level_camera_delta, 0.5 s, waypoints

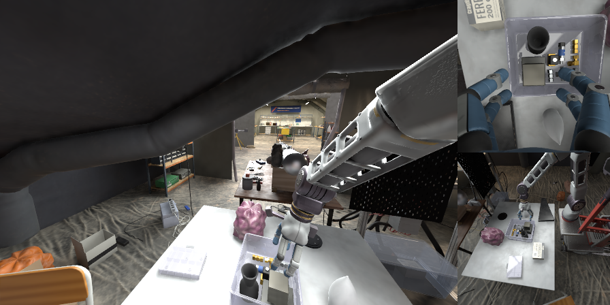R 161 403 390, -24 97 9, 32 -1 95, 74, tips 19 -45 147, 18 45 147, -18 45 147, -18 -45 146. Base. Camera 1336, 0 21 98, 100 0 0

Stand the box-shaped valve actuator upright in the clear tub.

R500498500500499500501t500500500i500501500m500500500r500499500 B500500500
